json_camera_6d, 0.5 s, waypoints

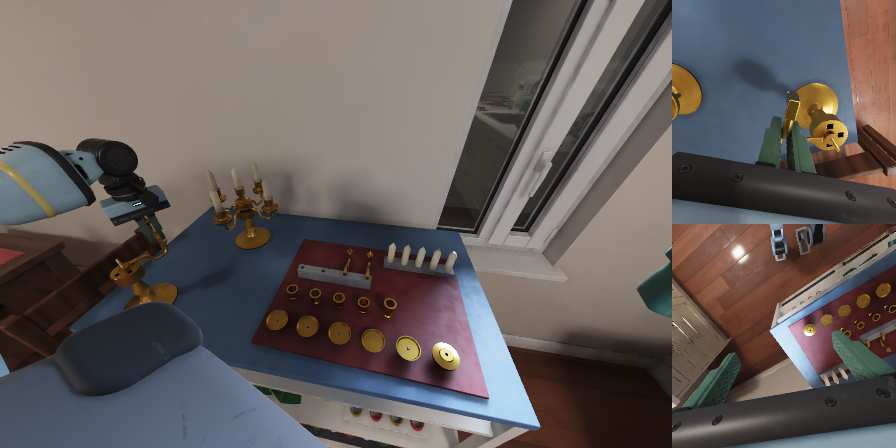R 251 58 109, 0 80 60, -86 -30 40, 110. L -466 32 581, 0 81 59, -66 44 -61, 9. Base. Head 30 36. Camera 591, 0 -81 -59
{"right": {"position": [0.251, 0.058, 0.109], "rotation": [-0.503, 0.516, -0.694, -0.864, -0.301, 0.403], "gripper": 0.110}, "left": {"position": [-0.466, 0.032, 0.581], "rotation": [0.749, 0.389, -0.536, -0.662, 0.440, -0.606], "gripper": 0.009}, "base": [0.000, 0.000, 0.000], "head": [0.525, 0.635]}

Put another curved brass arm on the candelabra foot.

{"right": {"position": [0.251, 0.058, 0.110], "rotation": [-0.503, 0.516, -0.694, -0.864, -0.300, 0.403], "gripper": 0.110}, "left": {"position": [-0.593, 0.049, 0.566], "rotation": [0.918, 0.239, -0.317, -0.397, 0.549, -0.735], "gripper": 0.000}, "base": [0.000, 0.000, 0.000], "head": [0.525, 0.635]}
